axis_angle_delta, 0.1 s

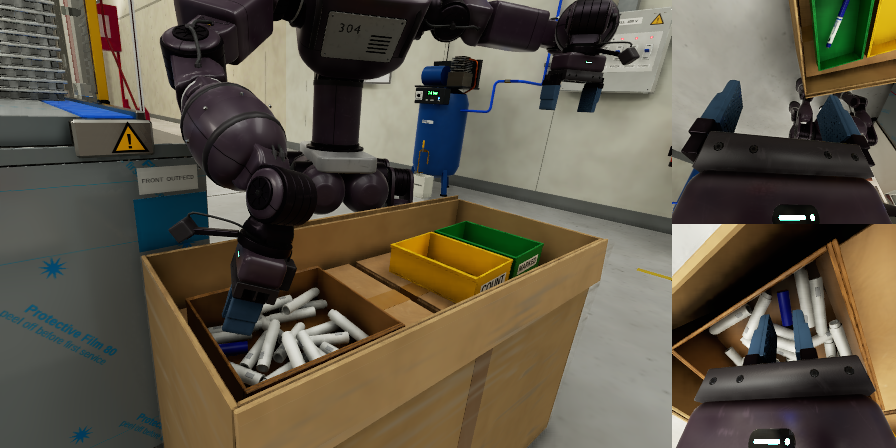R 843 -313 473, 4 -33 -94, -100 -6 -3, 23. L 560 402 773, 0 0 -100, 0 -100 0, 94. Camera 1286 -299 754, -92 23 -32, 23 97 6

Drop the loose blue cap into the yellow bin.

right position: -0.1 0.2 0.1; rotation: 0.73 -0.66 0.18 0.9
left position: 0.0 0.0 0.0
